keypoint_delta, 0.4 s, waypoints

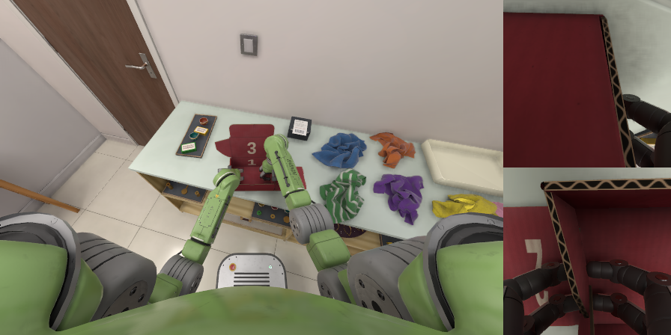R 95 750 422, 0 100 0, -100 0 -2, 0, tips 18 -9 130, 18 6 130, -18 8 130, -18 -8 131. L -100 733 434, -4 79 61, -100 -4 -2, 11, tips 18 14 127, 18 -13 126, -18 -10 128, -18 15 127. Base. Head 0 57. Camera 760, 0 84 54, 100 0 0

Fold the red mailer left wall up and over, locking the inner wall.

R500502500505499500496499499t500505497i500492495m500490494r500512493 L500504500511501500488500499t500495498i500504500m500512493r500489495 B500500500 E500500
